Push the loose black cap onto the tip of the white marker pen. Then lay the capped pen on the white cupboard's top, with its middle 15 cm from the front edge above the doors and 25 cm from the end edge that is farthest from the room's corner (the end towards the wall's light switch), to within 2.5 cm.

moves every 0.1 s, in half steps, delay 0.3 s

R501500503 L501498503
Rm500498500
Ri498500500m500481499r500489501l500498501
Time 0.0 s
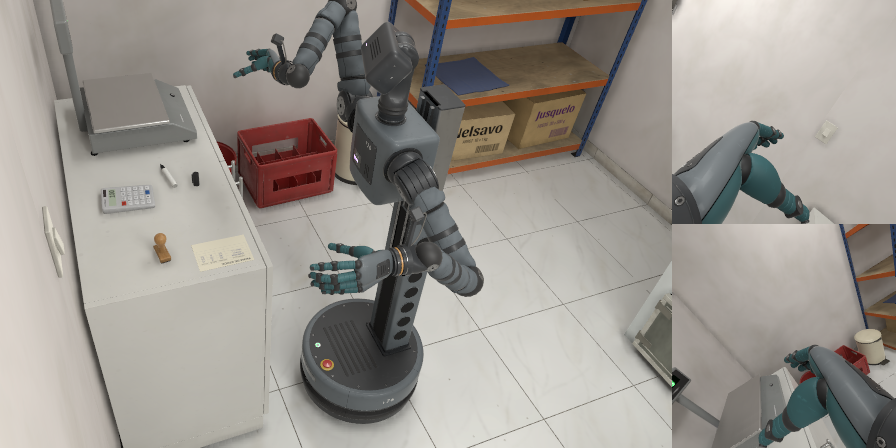C541 R454709656411538524524495597096t515488623i521606624m504606625r487607622l472604602e520666669 L513719476406517529533529590096t515512623i521394624m504394625r487393622l472396602e604766512

Ri496500500m500456485r500458494l502476507
Ri495500500m502445462r502437467l506446496
Rm502460457r503450448l507439468
Ri498500500m502483470l505462455 L502500501
Rm501496487l501489465
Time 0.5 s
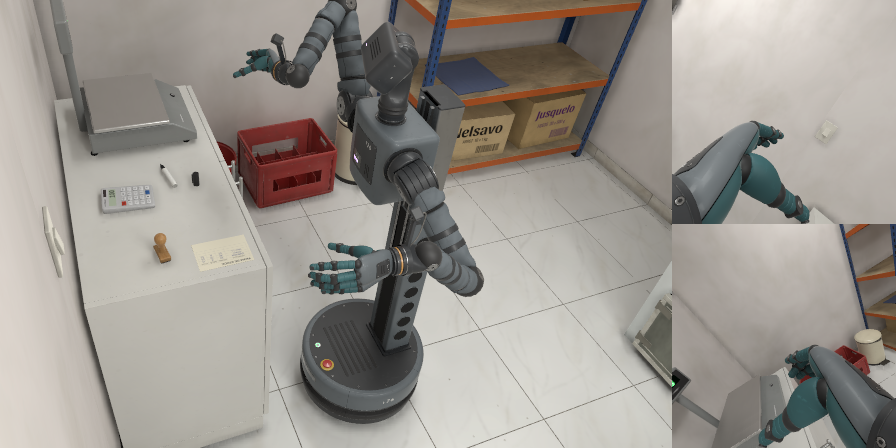C541 R454709656411538524524495597086t515488623i518605624m504571617r487576620l473588608e520666669 L513719476406517529533529590096t515512623i521394624m504394625r487393622l472396602e604766512

Rm500499494l500500486
Rm500500495r500501495l501500495
Rl501501497 Lm500502500
Rr500500498l501500499 Li498500500m500519499r500511501l500502501
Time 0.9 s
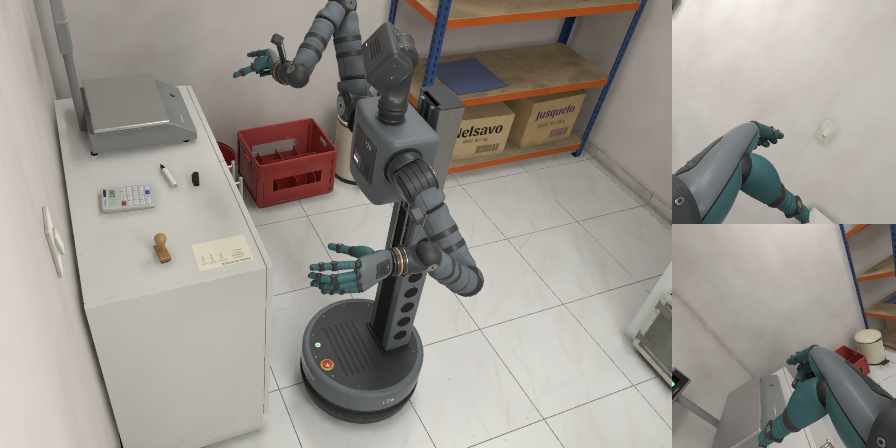C541 R454709656411538524524495597072t515488623i515605624m506544578r490539571l478538564e520666669 L513719476406517529533529590096t515512623i521394624m504394625r487393622l472396602e604766512

Rr500500499l500501499 Li496500500m500544485r500542494l502524507
Li495500500m502555462r502563467l506554496
Lm502540457r503550448l507561468
Li498500500m502517470l505538455
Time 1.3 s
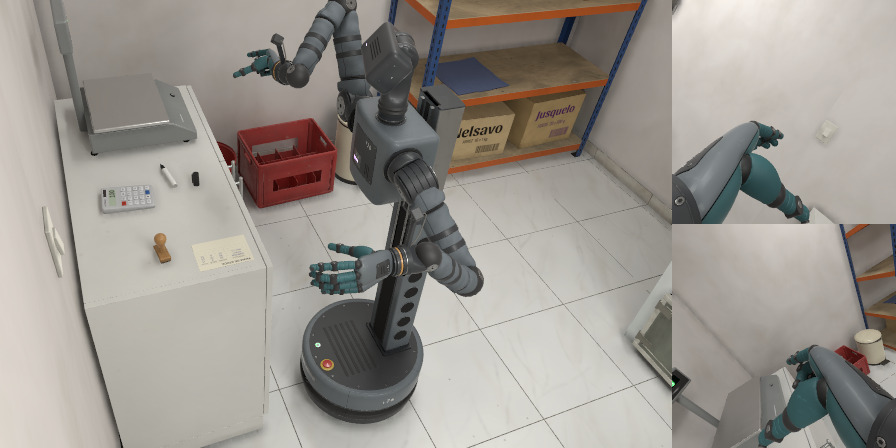C541 R454709656411538524524495597072t515488623i515605624m506544574r490540567l479538561e520666669 L513719476406517529533529590096t515512623i520394624m504407625r487401622l472398603e604766512

Lm501504487l501511465
Lm500501494l500500486
Li500501500m500500495r500499495l500499494
R501500498493498501500t500506501i500495501e496508511 L494502510498502499500t500494501i500506501
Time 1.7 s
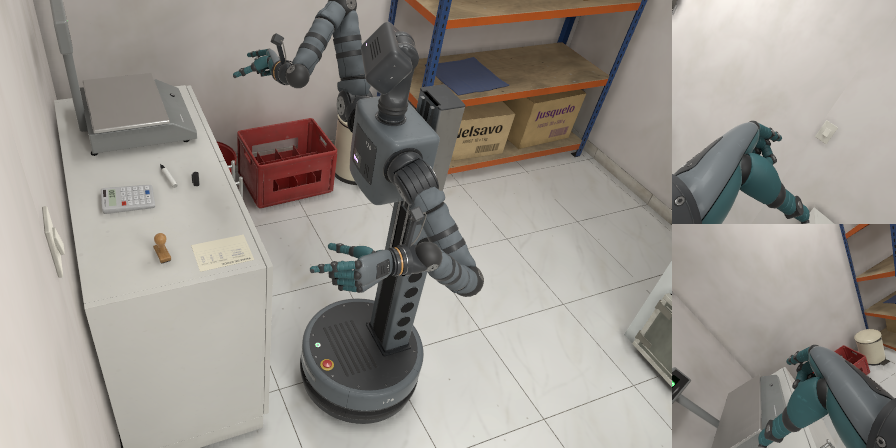C541 R454709656411538524524495597072t515488623i515605624m506544574r490540566l479539560e520666669 L513719476406517529533529590072t515512623i516395624m506456580r490460572l479463570e604766512

R497502494482496499500t500511501i500489501 L484508521498504499500t500489501i500511501
R488504489470494497500t500512501i500488501 L471514536497508496500t500488501i500514501r500500499
R483504481457492495500t500513500i500487500 L457518549497512496500t500487500i500514500
R480506478448490494500t500512500i500487500 L445524558496514495500t500488500i500513500
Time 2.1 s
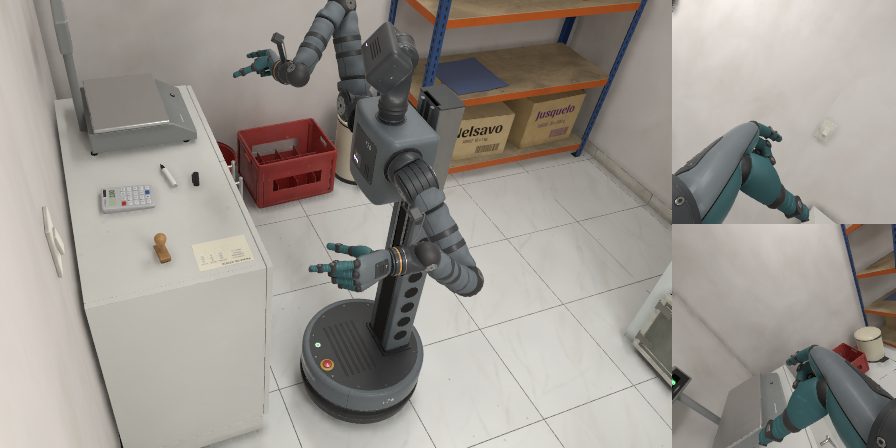C541 R454709655411539521523499597067t515491624i515602625m506544574r490540566l479539560e520666671 L511719477406518529534529590066t515509624i516399625m506456574r490459567l478462560e604766512

R478508474442488493500t500513500i500487500e490550551 L438528566494516494500t500487500i500513500
R476510473439488494500t500513500i500487500 L435528571494518494500t500487500i500512500
R476510473438488493500t500511500i500495500 L433530570495518493500t500489500i500505500
R476510473438488493500i500495500 L434530569495516493500i500504500
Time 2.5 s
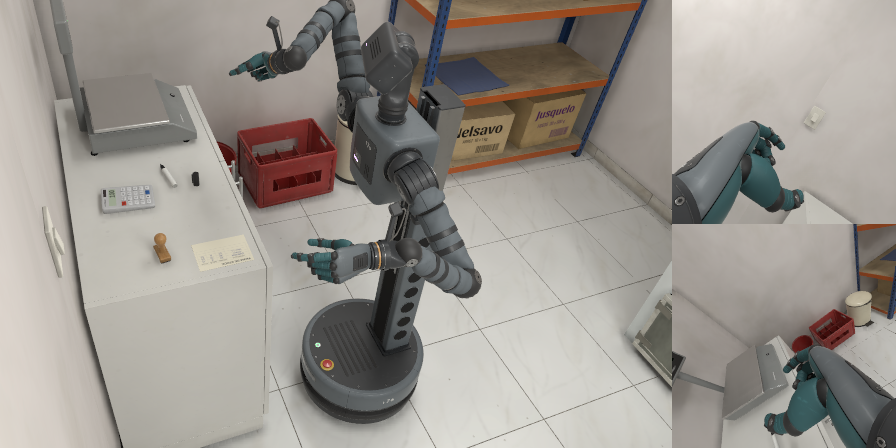C541 R449710650412547501517531594042t515507624i515584625m506544574r490540566l479539560e520672679 L501725488410522537543530585041t515492624i516417625m506456574r490460566l478461560e602766510

R476512473439488494500t500501500i500497500 L434530569495516493500t500499500i500504500l500499499
R474512472439488494500t500498500i499500500 L434530569495516493500i500502500l500499500
R472514473438490493500t500503500i500496500r500500499l500500499 L435530567495516493500t500499500i500501500
R465516476437496490500t500502500i500499500r500500499 L435530567494518494500t500492499i500506499m500500499r500500499l501500499
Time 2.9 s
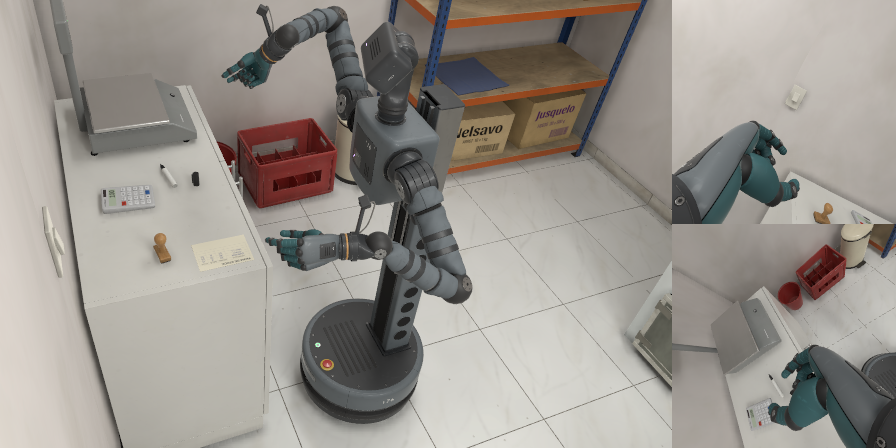C541 R444713642416545471513570570025t515520624i516575625m506544574r490540566l479539560e516685689 L486732504417528548555531577024t515480624i516426625m506456574r490460566l478461560e595765505

R459518479438500488500t500505499i500495499 L434532569496518495500t500498500i499500500m500500501r500501500l501500500
R454520484439504487500t500501500i499500500r500500501 L433532568497516494500m500500501r500501500
R452520487440506485500i500501500l500500501 L433530568495516493500m500500501r500500501
R452522487440506485500 L434530569495516493500
